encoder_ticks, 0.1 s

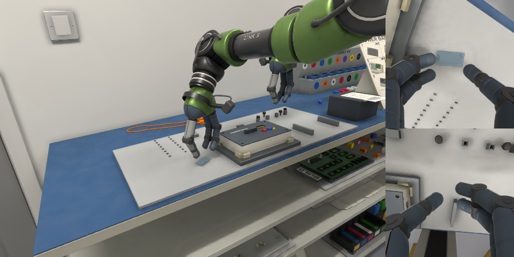R joints -20 2 91 39 -86 97, 441 -18 104, 2 0 -100, 21 -98 0, 16, tips 0 -17 145, 12 16 146, -12 16 146. L joints 6 -9 94 -38 -97 -72, 364 316 50, 0 0 -100, -40 91 0, 35, tips 0 26 146, 12 -26 146, -12 -25 147. Torso joints 799. Base. Camera -104 566 308, 84 -41 -36, -46 -89 -7
1822,2066,3088,2495,1065,3151,16,0,-17,145,12,16,146,-12,16,146,2112,1940,3115,1616,944,1227,35,0,26,146,12,-26,146,-12,-25,147,799,0,0,2048

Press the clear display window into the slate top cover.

1911,2033,3125,2467,1177,3310,16,0,-17,145,12,15,146,-12,15,146,2111,1940,3116,1616,944,1227,35,0,26,145,12,-26,146,-12,-26,147,799,0,0,2048
